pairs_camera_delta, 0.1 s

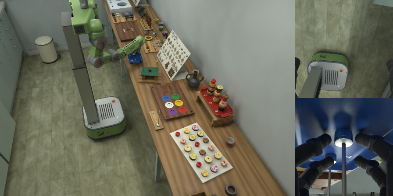R -143 -460 2230, -31 24 92, -84 39 -38, 31, tips 18 -24 146, 18 23 147, -18 23 147, -18 -23 147. L -631 -853 2549, 0 70 71, 92 -27 27, 126, tips 18 74 147, 18 -74 147, -18 -74 147, -18 74 147. Base. Camera 2141, 0 -70 -71

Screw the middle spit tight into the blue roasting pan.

R: position x=-3 y=+2 z=-2 rotation rx=-0.1 ry=-18.7 rz=-18.8 grip=+1 thumb thumb_x=+0 thumb_y=+0 thumb_z=+0 index index_x=+0 index_y=+1 index_z=+0 middle middle_x=+0 middle_y=+0 middle_z=-1 ring ring_x=+0 ring_y=+0 ring_z=-1 | L: position x=+0 y=+0 z=+0
